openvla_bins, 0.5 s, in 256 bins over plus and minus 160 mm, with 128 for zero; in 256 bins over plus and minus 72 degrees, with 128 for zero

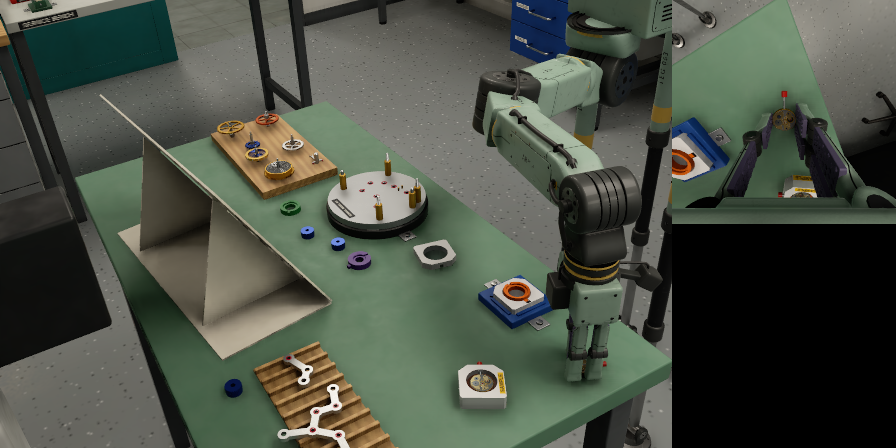R 320 175 955, 10 82 56, 2 56 -83, 28. Camera 729, -9 -82 -56

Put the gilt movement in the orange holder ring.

127 122 125 128 127 128 50
